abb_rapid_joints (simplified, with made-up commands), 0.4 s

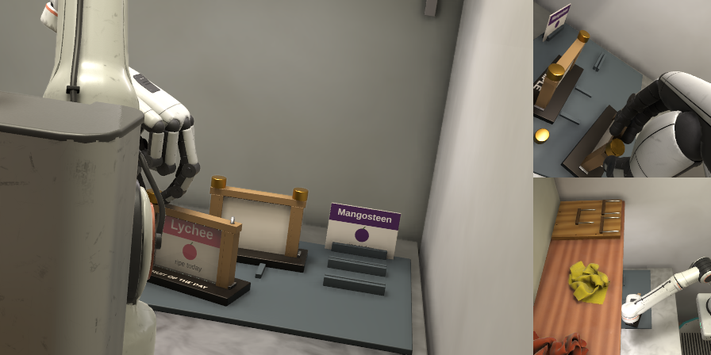R joints -22 28 90 -66 103 96, 603 72 152, -1 -4 -100, -13 -99 4, 29, tips 22 41 177, 34 91 178, 9 92 178, -14 57 94, -30 56 84. Torso joints 555. Base. Camera -702 -247 563, 96 11 -27, 14 -98 12
MoveAbsJ [-21.7,27.6,89.5,-65.6,103.1,96.2], v10, fine, tool0;
g_MoveTo 28.9;
Set_thumb [21.8,41.2,176.9];
Set_index [34.2,91.3,178.1];
Set_middle [8.8,91.7,178.3];
Set_ring [-13.9,56.8,94.1];
Set_little [-29.9,55.5,84.3];
Set_torso [555.2];
Set_base [0.0,0.0,0.0];

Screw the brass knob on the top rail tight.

MoveAbsJ [-21.5,10.8,113.3,-65.8,63.0,84.7], v300, fine, tool0;
g_MoveTo 29.4;
Set_thumb [21.7,41.1,176.9];
Set_ring [-14.0,56.8,94.1];
Set_little [-30.0,56.4,83.9];
Set_base [0.1,-0.1,0.0];
